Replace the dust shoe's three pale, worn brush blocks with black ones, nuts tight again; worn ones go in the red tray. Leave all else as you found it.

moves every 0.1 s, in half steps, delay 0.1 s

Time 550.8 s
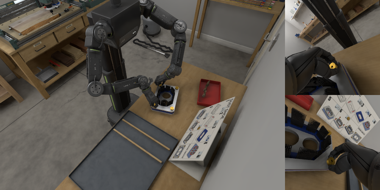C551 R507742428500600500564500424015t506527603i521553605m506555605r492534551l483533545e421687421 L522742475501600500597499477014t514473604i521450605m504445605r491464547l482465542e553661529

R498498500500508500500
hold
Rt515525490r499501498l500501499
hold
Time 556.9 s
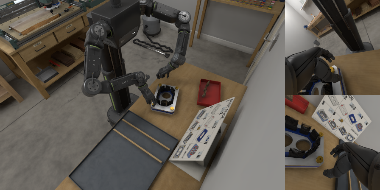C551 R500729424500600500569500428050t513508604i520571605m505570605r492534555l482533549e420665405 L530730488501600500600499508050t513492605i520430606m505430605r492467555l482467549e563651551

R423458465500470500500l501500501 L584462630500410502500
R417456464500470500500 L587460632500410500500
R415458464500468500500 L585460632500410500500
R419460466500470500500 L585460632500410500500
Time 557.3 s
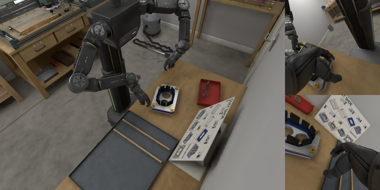C551 R488723419500600499580500440050t513508605i520571605m505570605r492534555l482533550e404653403 L544724508501600500584500554050t513492605i520430606m505430605r492466556l483467550e561644582

R425462469500472500500 L584462630500410502500
R435466473502476500500 L576466619500418502500
R446470477502480500500 L568470605500428500500
R458478481502484500500 L552476583502444500500
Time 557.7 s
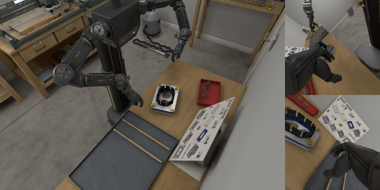C551 R478718414500600500587500452050t513508605i520571605m505570605r492534555l482533550e392641405 L556718526500600499552500585050t513492605i520430606m505430605r492466556l483467550e549638605

R468484485500488500500 L539482559502460500500
R478490490 L523490538500476500500
hold
R494496498 L504498508500494500500
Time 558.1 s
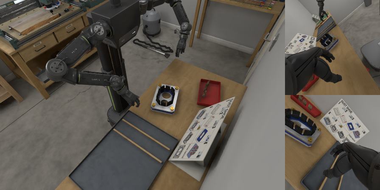C551 R474716412500600500590500456050t513508605i520571605m505570605r492534555l482533550e387636407 L561716534500600500536500593050t513492605i520430606m505430605r492466556l483467550e543636612

hold
L498498502
hold
hold
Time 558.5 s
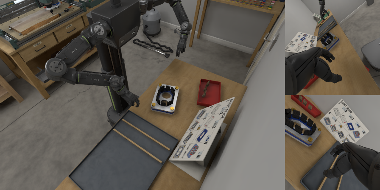C551 R474715412500600500590500456050t513508605i520571605m505570605r492534555l482533550e387636407 L561716534500600500535500594050t513492605i520430606m505430605r492466556l483467550e543636612

hold
hold
hold
hold
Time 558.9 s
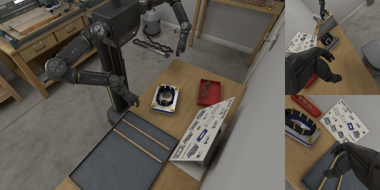C551 R474715412500600500590500456050t513508605i520571605m505570605r492534555l482533550e387636407 L561716534500600500535500594050t513492605i520430606m505430605r492466556l483467550e543636612

hold
hold
hold
hold
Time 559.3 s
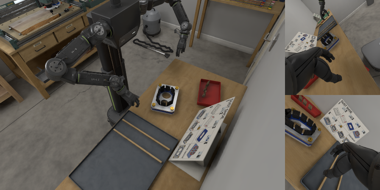C551 R474715412500600500590500456050t513508605i520571605m505570605r492534555l482533550e387636407 L561716534500600500535500593050t513492605i520430606m505430605r492466556l483467550e543636612

done
